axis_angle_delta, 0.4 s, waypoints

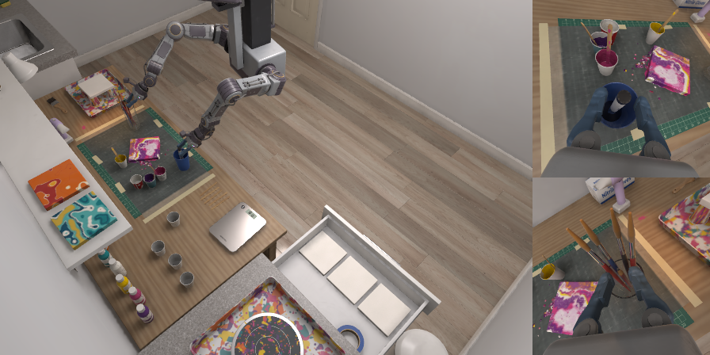R 615 -280 174, 77 -16 -62, -21 -98 0, 21. L 513 125 129, 76 -22 -62, -28 -96 0, 38. Base. Camera 832 1390 1529, -33 -51 -80, -84 54 0

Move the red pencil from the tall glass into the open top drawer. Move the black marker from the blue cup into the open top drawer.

right position: 0.8 -0.2 -0.7; rotation: 0.11 -0.87 0.47 0.2
left position: 0.8 -0.2 -0.7; rotation: -0.95 -0.02 -0.31 0.1
base: 0.0 0.0 0.0
